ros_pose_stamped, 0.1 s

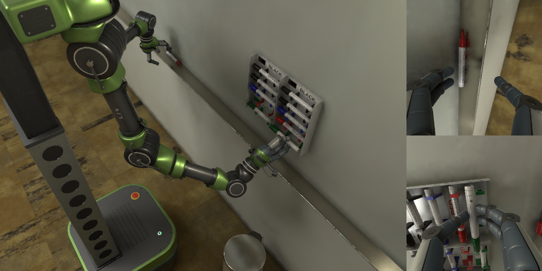R 577 -445 173, 100 -1 0, 0 1 -100, 9, tips 0 -16 144, 12 10 146, -12 10 146. L 560 422 36, 55 0 -84, -84 0 -55, 73, tips 0 46 146, 12 -44 147, -12 -45 147. Base. Camera -117 -976 1153, 36 56 -75, 83 -56 -2
right_pose: {position: {x: 0.5773, y: -0.4446, z: 0.1726}, orientation: {x: -0.496, y: 0.504, z: -0.498, w: 0.501}}
right_gripper: {position: 0.0091}
right_thumb: {thumb_x: 0.0000, thumb_y: -0.0161, thumb_z: 0.1440}
right_index: {index_x: 0.0115, index_y: 0.0100, index_z: 0.1459}
right_middle: {middle_x: -0.0115, middle_y: 0.0102, middle_z: 0.1460}
left_pose: {position: {x: 0.5603, y: 0.4222, z: 0.0356}, orientation: {x: -0.679, y: 0.677, z: -0.200, w: 0.202}}
left_gripper: {position: 0.0731}
left_thumb: {thumb_x: 0.0000, thumb_y: 0.0457, thumb_z: 0.1456}
left_index: {index_x: 0.0115, index_y: -0.0443, index_z: 0.1468}
left_middle: {middle_x: -0.0115, middle_y: -0.0447, middle_z: 0.1467}
base: {forward: 0.0000, left: 0.0000, turn_left: 0.000}

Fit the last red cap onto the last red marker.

right_pose: {position: {x: 0.5974, y: -0.4445, z: 0.1692}, orientation: {x: -0.497, y: 0.505, z: -0.497, w: 0.501}}
right_gripper: {position: 0.0000}
right_thumb: {thumb_x: 0.0000, thumb_y: -0.0015, thumb_z: 0.1380}
right_index: {index_x: 0.0115, index_y: -0.0034, index_z: 0.1394}
right_middle: {middle_x: -0.0115, middle_y: -0.0041, middle_z: 0.1398}
left_pose: {position: {x: 0.5604, y: 0.4221, z: 0.0355}, orientation: {x: -0.679, y: 0.677, z: -0.201, w: 0.202}}
left_gripper: {position: 0.0737}
left_thumb: {thumb_x: 0.0000, thumb_y: 0.0452, thumb_z: 0.1452}
left_index: {index_x: 0.0115, index_y: -0.0442, index_z: 0.1468}
left_middle: {middle_x: -0.0115, middle_y: -0.0453, middle_z: 0.1465}
base: {forward: 0.0000, left: -0.0001, turn_left: 0.000}
